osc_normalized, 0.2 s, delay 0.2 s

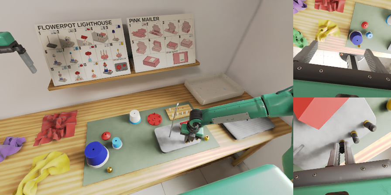R 438 -353 840, 0 0 -100, -50 -87 0, 11. L 626 328 1306, 0 0 -100, 0 -100 0, 110. Base. Head -15 44. Camera 135 -21 1553, 70 -18 -69, -26 -97 0

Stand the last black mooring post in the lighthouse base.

[0.002, 0.001, 0.002, 0.001, 0.003, 0.001, 0.58, 0.000, 0.000, 0.000, 0.000, 0.000, 0.000, -1.00, 0.000, 0.000, 0.000, 0.000, 0.000]
